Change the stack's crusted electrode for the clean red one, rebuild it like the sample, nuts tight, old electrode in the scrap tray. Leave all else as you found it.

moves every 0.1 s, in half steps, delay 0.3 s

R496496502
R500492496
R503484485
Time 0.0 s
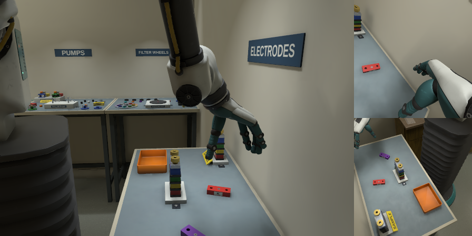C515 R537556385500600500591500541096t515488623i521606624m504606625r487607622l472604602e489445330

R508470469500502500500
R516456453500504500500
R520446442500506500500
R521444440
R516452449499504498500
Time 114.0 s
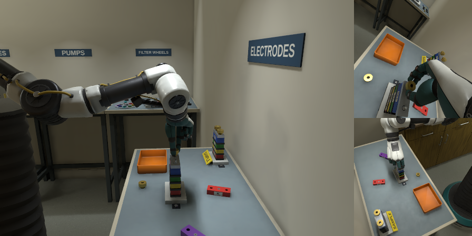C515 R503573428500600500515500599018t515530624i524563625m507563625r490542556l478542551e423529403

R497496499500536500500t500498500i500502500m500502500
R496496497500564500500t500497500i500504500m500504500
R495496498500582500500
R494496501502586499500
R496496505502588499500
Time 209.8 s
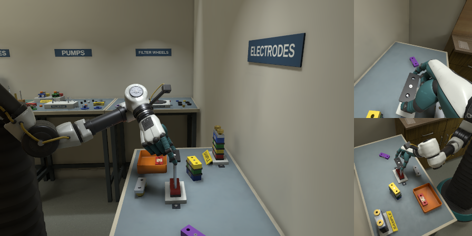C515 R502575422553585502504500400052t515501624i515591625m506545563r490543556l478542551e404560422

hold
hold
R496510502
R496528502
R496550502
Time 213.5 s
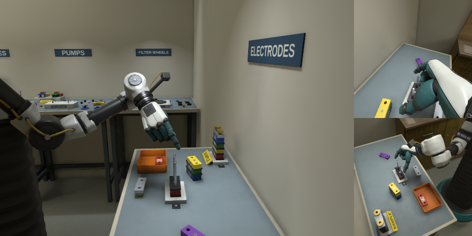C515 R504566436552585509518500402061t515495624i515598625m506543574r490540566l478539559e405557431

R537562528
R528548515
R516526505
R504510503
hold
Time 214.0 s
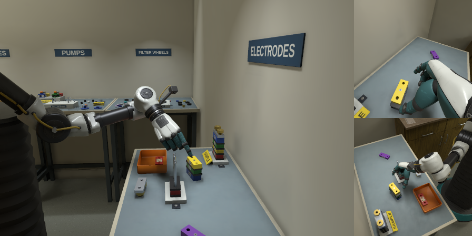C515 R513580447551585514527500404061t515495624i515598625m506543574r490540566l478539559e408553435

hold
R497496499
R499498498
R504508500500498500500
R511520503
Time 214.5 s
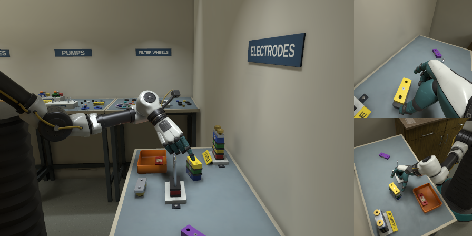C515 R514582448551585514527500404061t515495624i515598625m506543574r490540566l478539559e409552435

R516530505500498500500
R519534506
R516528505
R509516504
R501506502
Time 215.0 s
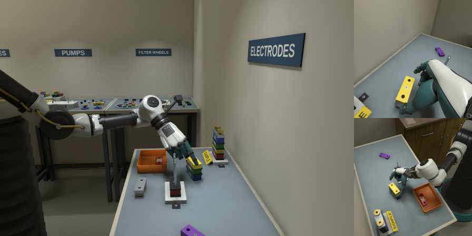C515 R517589448551585515528500404061t515495624i515598625m506543574r490540566l478539559e412550435

hold
hold
Rt500505500i500495500
R498496501
Ri500495500
Rt499504500i500495500
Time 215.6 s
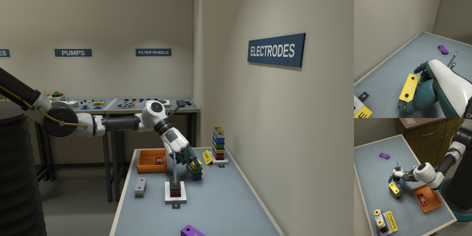C515 R519591449551585515528500404061t515495624i515598625m506543574r490540566l478539559e413549435

Rt499504500i500495500
Rt500504500i500495500
Rt500504500i500495500
Rt500501500i500495500
Rt500504500m500500499l501500500
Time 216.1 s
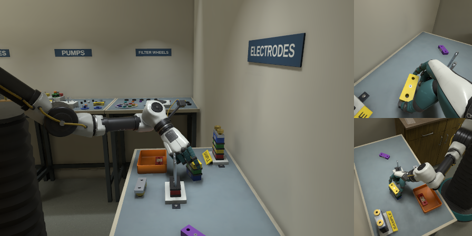C515 R519591449551585515528500404047t515503624i515588625m506543574r490540566l478539559e413549436

Rt501510500i501491500m500500497r500500497l501500498
Rt501516500i501486500
Rm500500497r500500497l501500497
R496494502t500516500i501484499m500500497r500500497
R496486502m500500497l501500498
R497472499m500500497r500500497l500500498
R494452492m500500497l500500498
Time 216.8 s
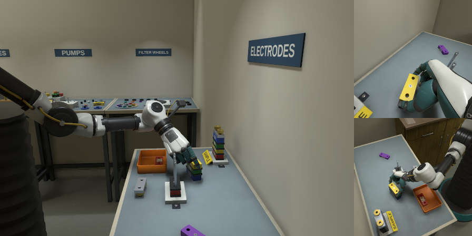C515 R519591449551585515528500404045t515504624i515586626m506543571r490540563l479539557e413549436

R486436482499504498500m500500497r500501497l500500498
R473432465499510498500
R462438448500514500500i501485499m500500497r500501498l500501498
R454440434500516500500
R451440428500518500500
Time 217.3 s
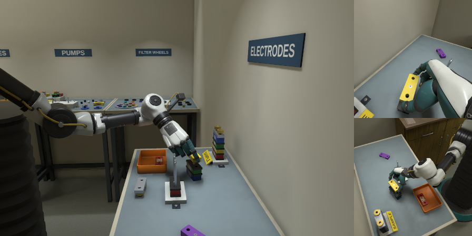C515 R518581446552585514527500404045t514504624i515586625m506543566r490541559l479540553e411551434

R452444430498518501500m500501499r499501499l500501499
R455450435498516501500
R465472450498514501500
R474494464500510500500t502517499m500501500r500501499
R484512479500506500500
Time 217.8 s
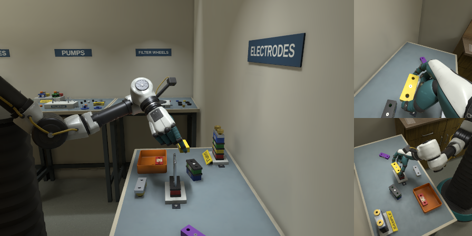C515 R506567429553585507512500401046t514504624i515586625m506544563r490542557l478541551e407557426

R492522489
R496516497
hold
hold
hold
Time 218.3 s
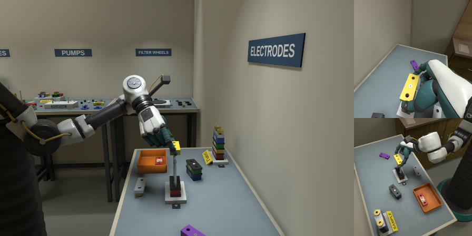C515 R502569422553585504506500400046t515505624i515586625m506545563r490542556l478541551e405559422

R496500502500502500500t500516500
R496506502
R497508504
R496508502
R496508502
R496508502
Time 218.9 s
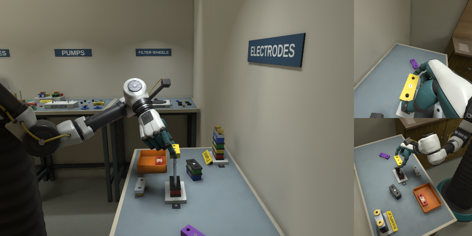C515 R502570422553585503506500400046t515505624i515586625m506545563r490542556l478541551e405560422

R498506501
R498506501
R498506501
R496502502
hold
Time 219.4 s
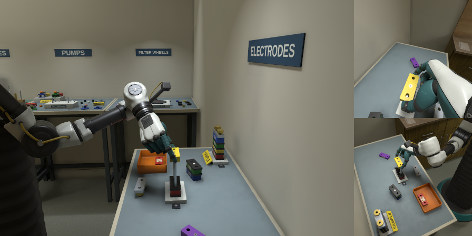C515 R502573422553585503505500400046t515505624i515586625m506545563r490542556l478541551e404560422

hold
R496510502
R496526502
R496548500
R496560500
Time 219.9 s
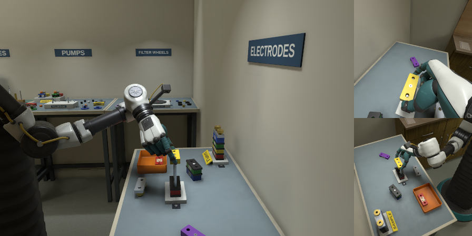C515 R502574422553585503506500400046t515505624i515587625m506545563r490542556l478541551e403560422

R496562502
R496558502
R496542500
R496526500
hold
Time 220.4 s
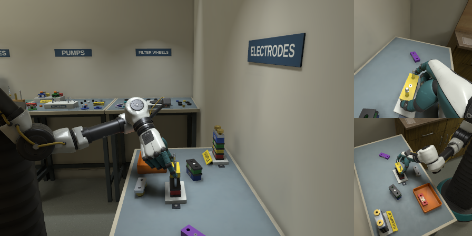C515 R502588422553585503506500400046t515505624i515587625m506545563r490542556l478541551e400562420

R496500502
hold
hold
hold
Rt500507500i500492500
Rt500499500i500499500
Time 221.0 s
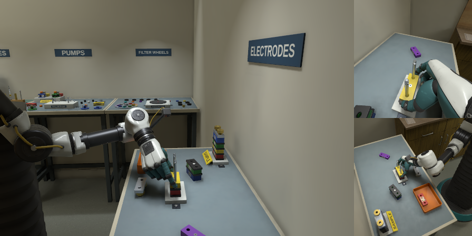C515 R502593422553585503506500400048t516504624i515588625m506545563r490542556l478541551e400563420

Rt500498500i500502500
Rt500496500i500504500
Rt500490500i500511500m500499503r500499502l500499501
Rt500492500i500511500m500499506r500497503l501497503
Ri500506500m500498507r500498506l501498505
Rm500499507r500499504l500499503
R499488498i500498500m500500505r500500503l500500502
R499472498i500499500r500500502l500500502
R498446501r500500502
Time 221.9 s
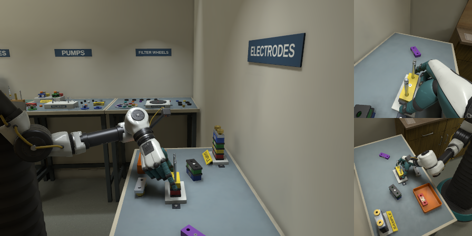C515 R502593422553585503506500400062t516495624i515600625m506543570r490540561l479539555e400563420

R497420504m500500501r500500502l501500502
R497402504r500500502l501500502
R498396505r500500502
R502408512498498501500r500500502
R506436524498494501500l500500501
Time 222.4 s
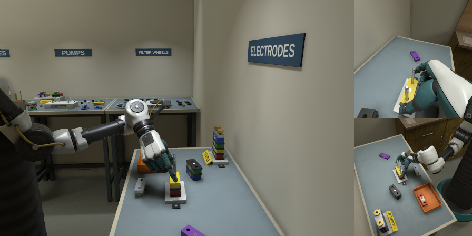C515 R502582422553585503506500400061t516495624i515599625m506543574r490540564l479539558e402561421

R510472540500490500500
R515504555500484500500
R519532567500480500500
R522550577499478498500
R524560576501480497500
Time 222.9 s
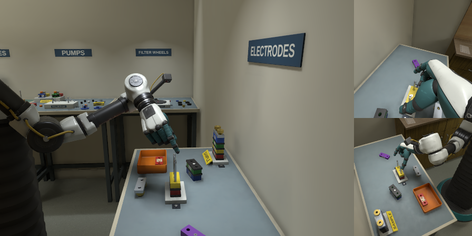C515 R504566428552585506511500401061t516495624i515599625m506543574r490540566l479539560e406557428

R528564567502482499500
R527558547500488500500
R521544527500492500500
R513526511
R504510503
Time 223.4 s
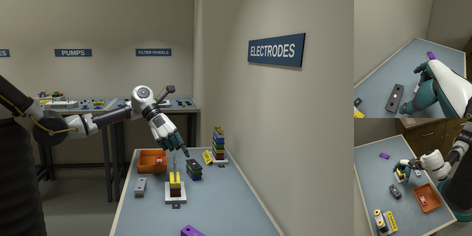C515 R510579445551585514526500404061t516495624i515599625m506543574r490540566l479539560e406555434

R498500501
hold
hold
hold
R505508502
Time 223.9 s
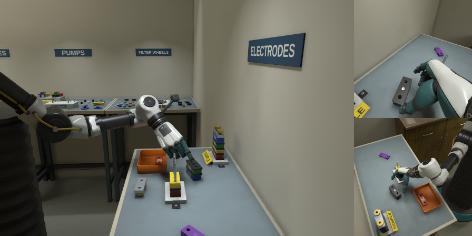C515 R514586449550585515530500405061t516495624i515599625m506543574r490540566l479539560e408553435

R513520502502498499500
R518530504
R521532505
R516526505
R509516504
R502506504
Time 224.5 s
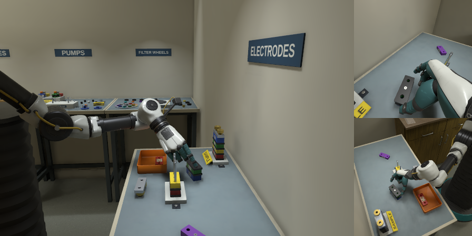C515 R517591450550585516531500405061t516495624i515599625m506543574r490540566l479539560e411550435

hold
hold
hold
hold
Rt500505500i500495500
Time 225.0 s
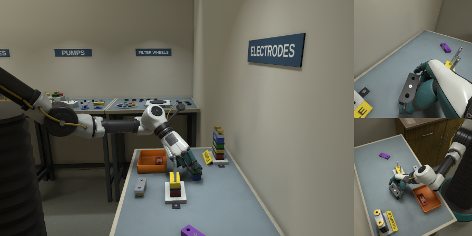C515 R519595450550585516531500405057t516498625i515595626m506543574r490540566l479539560e413549436

hold
Ri500495500
Rt499504500i499495500
Rt500504500i500495500
Rt500502500i500498500
Rt501508501i501493501m500500498r500500498l500501499
Rt500514501i501487501m500500497r500500497l501500497
Rt500515501i501485501m500500497l501500497
Rt500515500i501485500m500500497r500500497l501501497
Rm500500497r500500497l501501497
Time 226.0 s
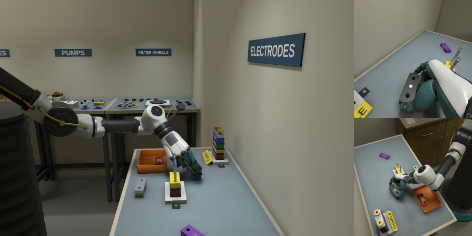C515 R519595450550585516531500405052t516501625i515592625m506543573r490540565l478539559e413549436

Rm500500497r500500497
R498490501m500500497r500500497l500500498
R498478501
R496458497m500500497r500501497l500500498
R491436491500502500500
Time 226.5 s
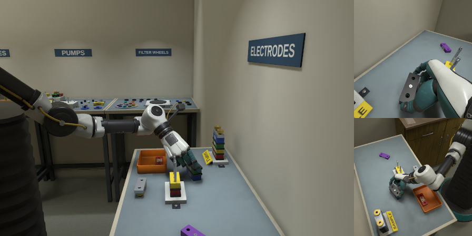C515 R519595450550585516531500405051t515501624i516591625m506544568r490540561l479540554e413549436

R481422476499506498500m500500497l500501498
R471420457499512498500
R459432438500518500500t501515501m500501498r499501499
R453440427500520500500
R450446422500520500500
